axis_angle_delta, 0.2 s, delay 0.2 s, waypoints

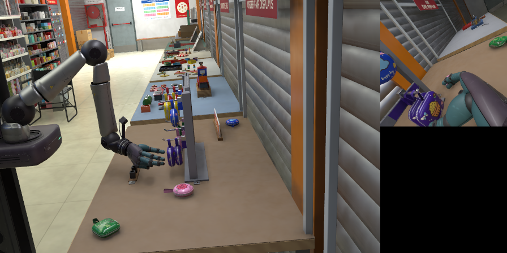R 567 -19 89, 95 3 -30, 4 -100 2, 84, tips 15 -3 124, 24 97 126, 7 96 125, -10 40 66, -22 39 59. Base. Camera 705 -1354 617, -1 95 -30, 100 -1 -9

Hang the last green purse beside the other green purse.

position: -1.8 -7.9 1.7; rotation: -0.27 0.79 0.54 33.8; gripper: 8.4; thumb: 0.0 0.0 0.0; index: 0.0 0.0 0.0; middle: 0.0 0.0 0.0; ring: 0.0 0.0 0.0; little: 0.0 0.0 0.0
base: 0.0 0.0 0.0
